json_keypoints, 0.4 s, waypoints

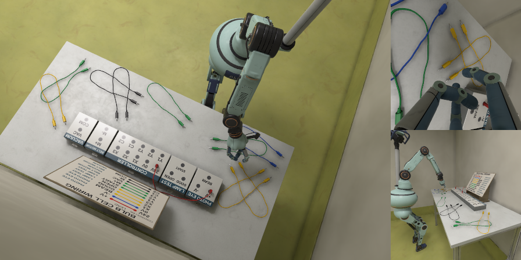R 516 17 97, 45 37 -81, 86 -41 29, 33, tips 0 28 102, 20 11 146, -20 12 147. Base. Camera 881 -323 1531, -31 8 -95, -9 99 11
{"arm": {"points": [461.7, -28.2, 194.5, 493.0, 27.6, 89.5, 539.1, 5.7, 105.2], "thumb": [0.0, 28.1, 102.3], "index": [19.7, 11.3, 146.2], "middle": [-19.8, 11.9, 147.0]}, "base": [0.0, 0.0, 0.000]}

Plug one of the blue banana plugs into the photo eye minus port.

{"arm": {"points": [468.5, 23.3, 190.9, 490.7, 71.1, 79.7, 539.1, 72.1, 102.8], "thumb": [0.0, 28.5, 101.5], "index": [19.8, 11.5, 146.1], "middle": [-20.4, 12.1, 147.0]}, "base": [0.0, -0.2, 0.000]}
